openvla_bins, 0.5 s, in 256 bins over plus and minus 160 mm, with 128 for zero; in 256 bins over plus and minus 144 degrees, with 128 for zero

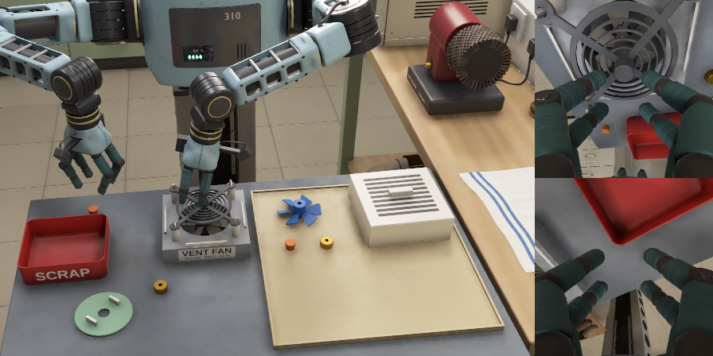R -335 3 1378, 0 79 61, -94 -21 28, 35, tips 18 -25 131, 19 26 131, -19 25 131, -19 -25 131. L -143 26 1394, -21 77 60, -5 60 -80, 32, tips 19 24 131, 19 -24 131, -19 -24 131, -19 24 131. Base. Camera 977, 0 -79 -61

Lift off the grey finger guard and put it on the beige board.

128 128 128 128 128 128 81 128 128 128 128 128 128 128 128 128 128 128 128 129 132 131 128 128 128 4 128 121 127 128 136 127 128 136 127 128 121 127 128 128 128
